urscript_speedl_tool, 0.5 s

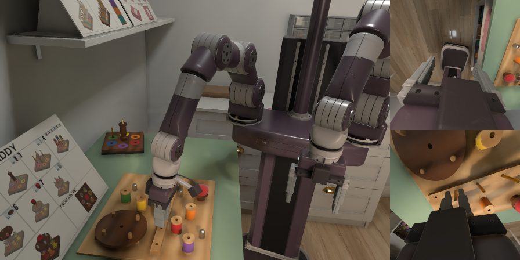R -69 540 615, -7 100 2, 27 0 96, 20. L 298 422 558, 0 100 0, -93 0 36, 94. Base. Camera 1377, 2 41 91, 100 -4 0

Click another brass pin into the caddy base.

speedl(in_tool([0.001, 0.000, -0.012, 0.00, 0.00, 0.00]), a=5) # right
rq_move(255) # right
speedl(in_tool([0.000, 0.000, 0.000, 0.00, 0.00, 0.00]), a=5) # left
rq_move(0) # left
set_base([0.000, 0.000, 0.000])
